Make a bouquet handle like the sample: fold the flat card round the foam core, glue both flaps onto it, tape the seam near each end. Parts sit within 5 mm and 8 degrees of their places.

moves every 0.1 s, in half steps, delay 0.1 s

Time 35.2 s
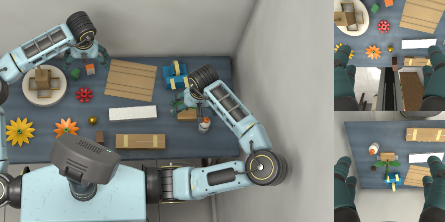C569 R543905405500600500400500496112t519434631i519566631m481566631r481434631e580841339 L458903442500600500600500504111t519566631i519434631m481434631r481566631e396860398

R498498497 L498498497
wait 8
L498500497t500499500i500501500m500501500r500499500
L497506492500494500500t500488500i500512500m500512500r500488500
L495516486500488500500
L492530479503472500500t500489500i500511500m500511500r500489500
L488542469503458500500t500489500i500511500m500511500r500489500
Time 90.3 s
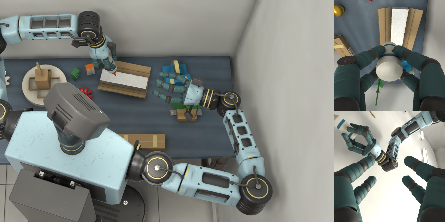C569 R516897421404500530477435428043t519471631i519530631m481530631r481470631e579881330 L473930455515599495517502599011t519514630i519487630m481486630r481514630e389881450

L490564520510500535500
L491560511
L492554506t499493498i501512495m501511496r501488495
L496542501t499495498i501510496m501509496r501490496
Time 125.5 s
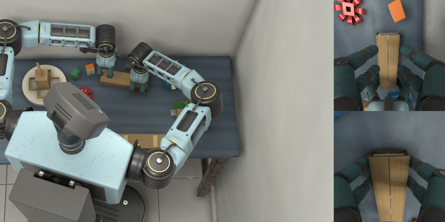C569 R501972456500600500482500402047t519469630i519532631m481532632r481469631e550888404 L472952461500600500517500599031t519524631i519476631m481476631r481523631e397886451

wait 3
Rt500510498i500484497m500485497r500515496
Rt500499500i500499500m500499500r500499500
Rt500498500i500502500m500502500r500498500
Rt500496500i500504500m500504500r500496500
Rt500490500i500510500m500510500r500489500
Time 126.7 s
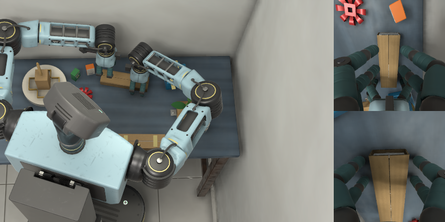C569 R501972456500600500482500402072t519456631i519544631m481544631r481456631e550888404 L472952461500600500517500599031t519524631i519476631m481476631r481523631e397886451

hold
R499494498
R499484498
R499468498
R500446497
R502430499e510462497
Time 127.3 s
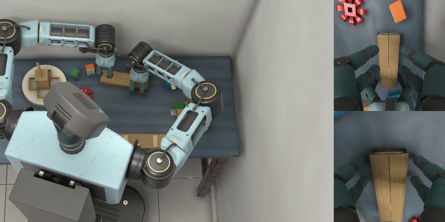C569 R501969456500600500482500402072t519456631i519544631m481544631r481456631e551886404 L472952461500600500517500599031t519524631i519476631m481476631r481523631e397886451

R500418497
R499428498
R499452498 L499498498
R499476498
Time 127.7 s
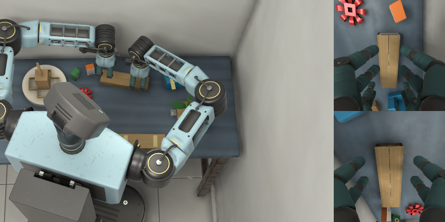C569 R501958456500600500482500402072t519456631i519544631m481544631r481456631e553881403 L472952460500600500517500599031t519524631i519477631m481476631r481523631e397886451

hold
hold
hold
hold
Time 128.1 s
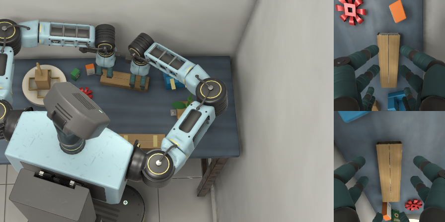C569 R501956456500600500482500402072t519456631i519544631m481544631r481456631e553880403 L472952461500600500517500599031t519524631i519476631m481476631r481523631e397886451

Rt500496501i500503501m500503501r500497501
Rt500489501i500510501m500510501r500490501
Rt500483501i500517501m500517501r500483501
Rt500483499i500518499m500518499r500482499
Rm500513499
